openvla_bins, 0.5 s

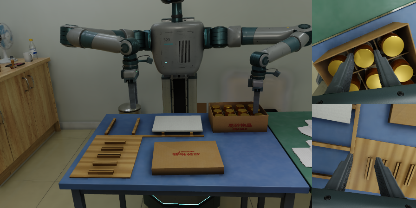R -100 -2 1228, 5 94 34, -7 35 -94, 47. L 512 28 1376, 6 94 35, -33 35 -88, 43. Base. Camera 603, -5 -94 -35

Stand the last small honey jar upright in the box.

128 128 128 128 128 128 94 128 129 128 129 128 128 115 128 128 128
